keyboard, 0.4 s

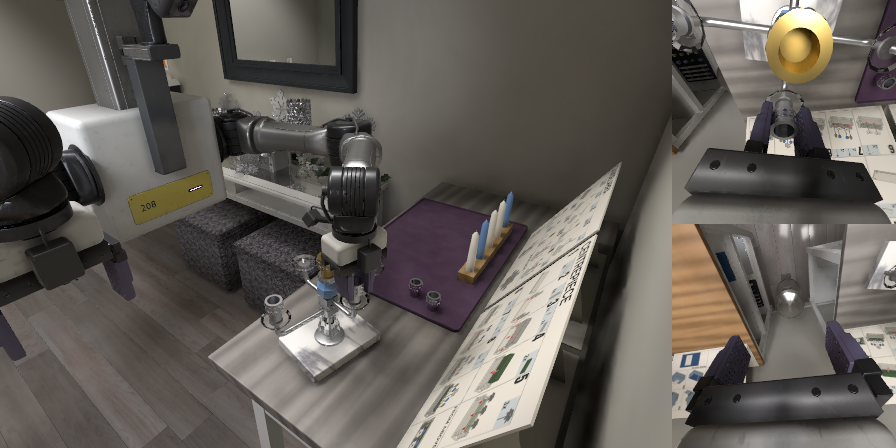R -282 261 297, 0 100 0, 62 0 79, 94. L 23 397 503, 0 100 0, 82 0 57, 29. Base. Camera 593, -1 48 88, 100 2 0

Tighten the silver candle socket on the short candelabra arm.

L> z13
